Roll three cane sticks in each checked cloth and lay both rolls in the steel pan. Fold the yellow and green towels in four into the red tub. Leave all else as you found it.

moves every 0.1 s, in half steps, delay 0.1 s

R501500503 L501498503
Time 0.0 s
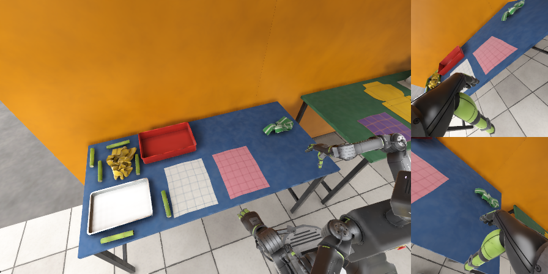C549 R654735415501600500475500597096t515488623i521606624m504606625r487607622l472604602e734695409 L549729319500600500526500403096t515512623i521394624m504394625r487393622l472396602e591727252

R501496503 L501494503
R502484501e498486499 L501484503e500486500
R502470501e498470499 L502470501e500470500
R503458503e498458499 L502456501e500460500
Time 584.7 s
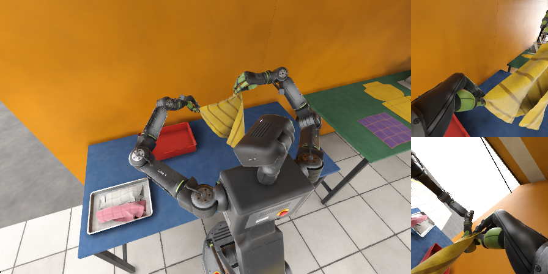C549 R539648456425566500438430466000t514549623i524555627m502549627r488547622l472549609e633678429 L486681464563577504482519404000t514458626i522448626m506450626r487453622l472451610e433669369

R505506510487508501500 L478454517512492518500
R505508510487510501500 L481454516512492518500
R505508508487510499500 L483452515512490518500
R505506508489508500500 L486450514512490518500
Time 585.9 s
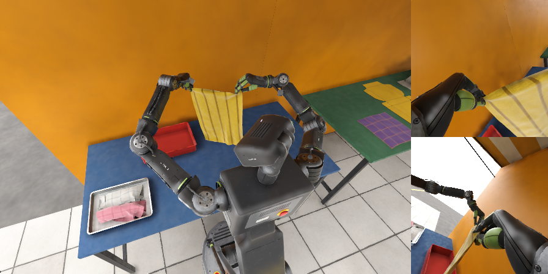C549 R542653463423564497436423497000t515549623i524555627m502549627r488547622l472549609e638682426 L477654476528590532488537408000t514458626i522448626m506450626r487453622l472451610e439648371

Le504500506
R500498496
hold
hold
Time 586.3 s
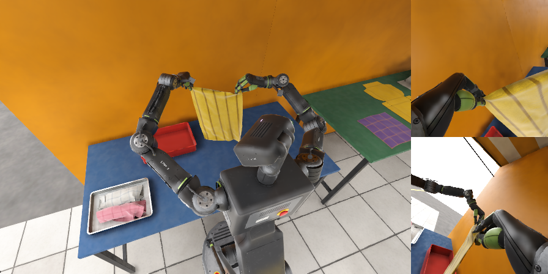C549 R542653463423564497436423497000t515549623i524555627m502549627r488547622l472549609e639682426 L477654476527591532487537408000t514458626i522448626m506450626r487453622l472451610e439648371

R501498498498500499500
hold
hold
hold
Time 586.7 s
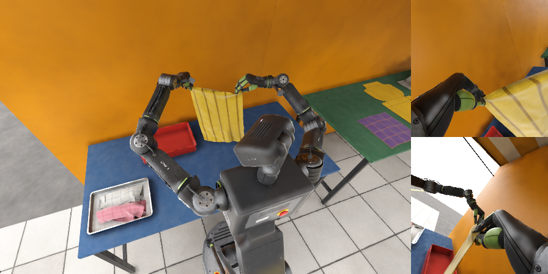C549 R542653464423564497436423498000t515549623i524555627m502549627r488547622l472549609e639682426 L477654476527590533487537408000t514458626i522448626m506450626r487453622l472451610e439648371

R500496496
B500501499
B498503494
B494508485
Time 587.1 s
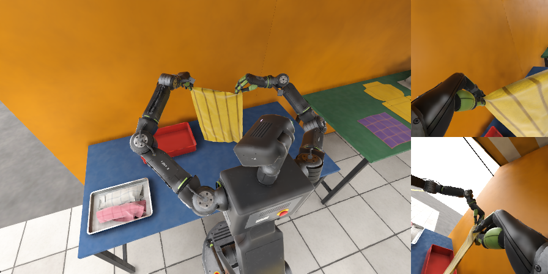C549 R542653463423564497436423498000t515549623i524555627m502549627r488547622l472549609e639682426 L477654476528590532487537408000t514458626i522448626m506450626r487453622l472451610e439648371

B490514475
L497494490 B487519465
B484523457
B482528449
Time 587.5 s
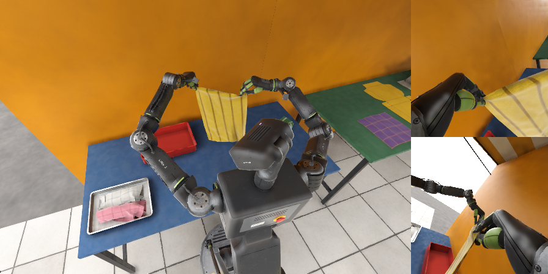C549 R549653458423564503436423503000t515549623i524555627m502549627r488547622l472549609e641682414 L485653476530590530479537409000t514458626i522448626m506450626r487453622l472451610e438648374

B479532442
B477535435
B476538430
B475541425
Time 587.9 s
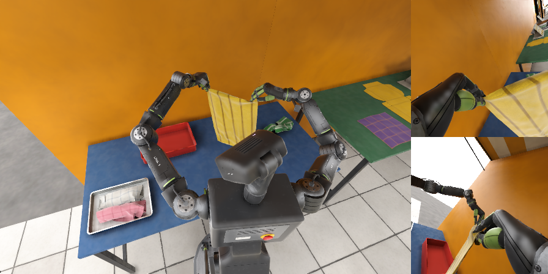C549 R561653443425564517438423515000t515550623i524555627m502549627r488547622l472549609e644682385 L502653473535591524463537415000t514458626i522448626m506449626r487453622l472451610e437648381

B473543422
B473545421
B473545420
B473544420
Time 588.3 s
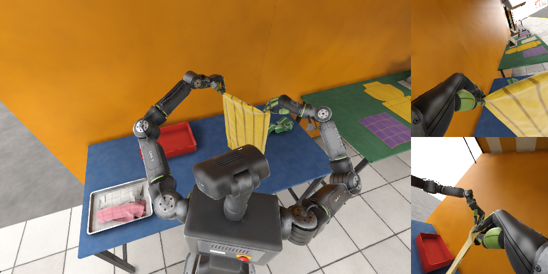C549 R572653421431564534443423529000t515550622i524555627m502549626r488547622l472549609e639682347 L522653464540591515444537426000t514458626i522448626m506449626r487453622l472451610e437648390

B473543421
B474542424
B475540428
B476537433
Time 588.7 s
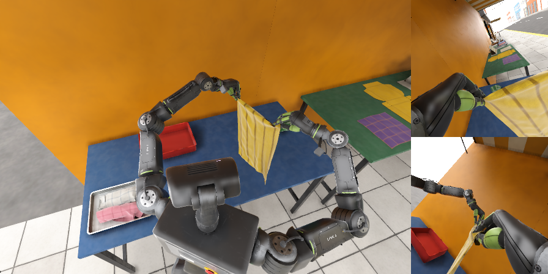C549 R578653398441564550451423542000t515550622i524555627m502549626r488547622l472549609e626682309 L539653451542591505428537441000t513458626i522448626m506448626r487453622l472451610e440648400

B478534438
Li496523489 B481530445
B484525453
B486521462
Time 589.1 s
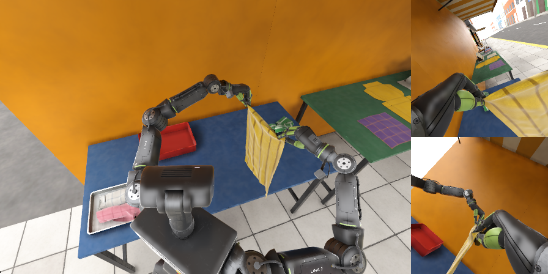C549 R578653380451564559460423550000t515550622i524556627m502549626r488547622l472549609e608682282 L550653439543590498419537455000t513458625i522449626m506448626r487453622l472451610e443648406

B489516470
B492511479
R500498496 B496505489
hold
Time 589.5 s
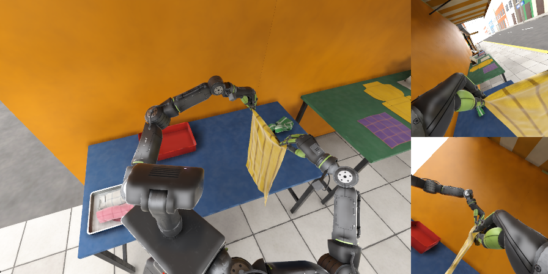C549 R578653372457564563464423553000t515550622i524556627m502549626r488547622l472549609e598682270 L554654433542590494415537462000t513458625i522449626m506448626r487453622l472451610e446648409

hold
hold
hold
hold
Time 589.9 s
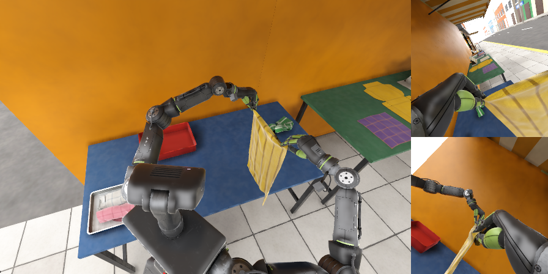C549 R579654372456564563464423553000t515550622i524556627m502549626r488547622l472549609e598682269 L555654433542591494415537462000t513458625i522449626m506448626r487453622l472451610e446648410

hold
hold
hold
hold
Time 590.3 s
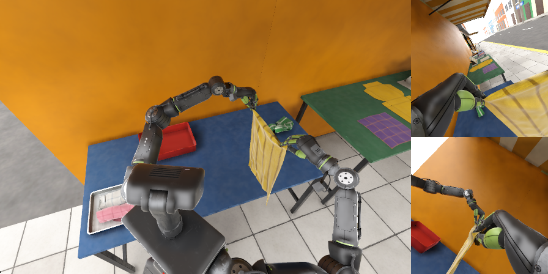C549 R578653371457564563464423553000t515550622i524556627m502549626r488547622l472549609e598682269 L554653433542590494415537462000t513458625i522449626m506448626r487453622l472451610e446648410

hold
hold
hold
hold
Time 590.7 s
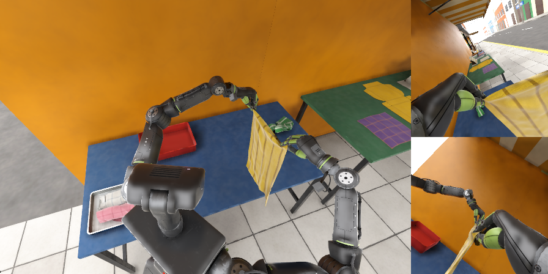C549 R578653371456564563464423553000t515550622i524556627m502549626r488547622l472549609e598682269 L555654433542590494415537462000t513458625i522449626m506448626r487453622l472451610e446648410

hold
hold
hold
hold
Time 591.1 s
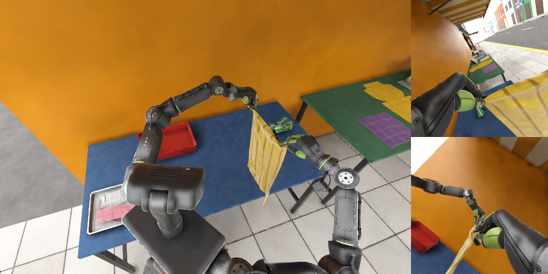C549 R578653371456564563464423553000t515550622i524556627m502549626r488547622l472549609e598682269 L555653433542590494415537462000t513458625i522449626m506448626r487453622l472451610e446648410

hold
hold
hold
hold
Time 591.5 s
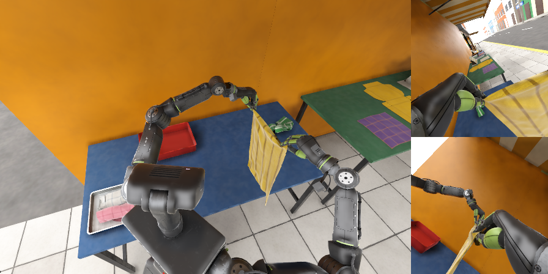C549 R578653371456564563464423553000t515550622i524556627m502549626r488547622l472549609e598682269 L555653433542590494415537462000t513458625i522449626m506448626r487453622l472451610e446648410

hold
hold
hold
hold
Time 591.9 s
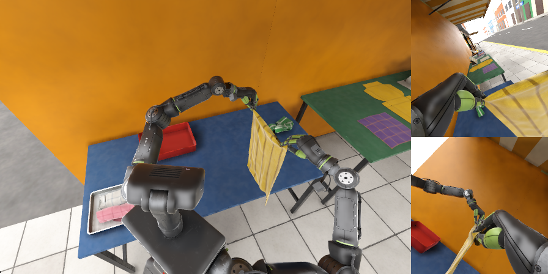C549 R578653371456564563464423553000t515550622i524556627m502549626r488547622l472549609e598682269 L555653433542590494415537462000t513458625i522449626m506448626r487453622l472451610e446648410

hold
hold
hold
hold
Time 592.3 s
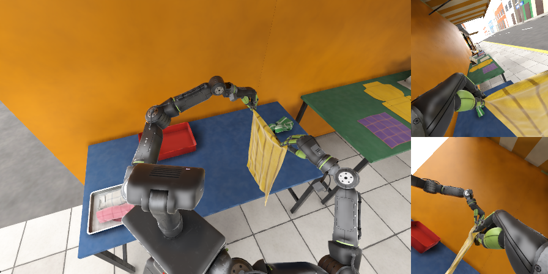C549 R578653371456564563464423553000t515550622i524556627m502549626r488547622l472549609e598682269 L555653433542590494415537462000t513458625i522449626m506448626r487453622l472451610e446648410

hold
hold
hold
hold
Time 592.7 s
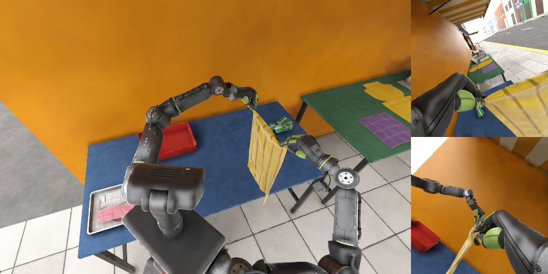C549 R578653371456564563464423553000t515550622i524556627m502549626r488547622l472549609e598682269 L555653433542590494415537462000t513458625i522449626m506448626r487453622l472451610e446648410

hold
R496508499e500512504 L496508499e504512500
R496526499e500528504 L496526499e504530500
R499542497e499542504 L496542499e504544500
R499546497e499548502 L497546497e504548501
